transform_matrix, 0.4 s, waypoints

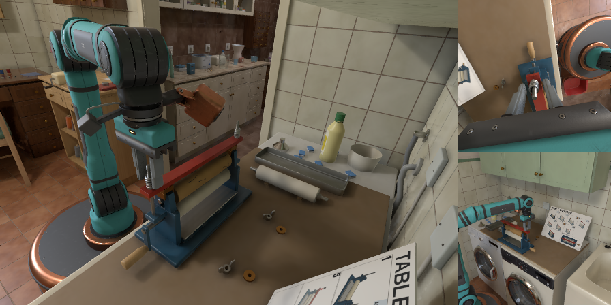R 447 -391 223, 0 0 -100, -87 49 0, 35. Base. Camera 626 -764 510, -6 87 -49, 99 10 7
matrix: -0.487 -0.874 0.000 0.447 -0.874 0.487 -0.002 -0.391 0.001 -0.001 -1.000 0.223; gripper: 0.035
base: 0.000 0.000 0.000

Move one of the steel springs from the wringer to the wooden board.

matrix: -0.487 -0.874 0.001 0.447 -0.874 0.487 -0.002 -0.391 0.001 -0.001 -1.000 0.222; gripper: 0.000
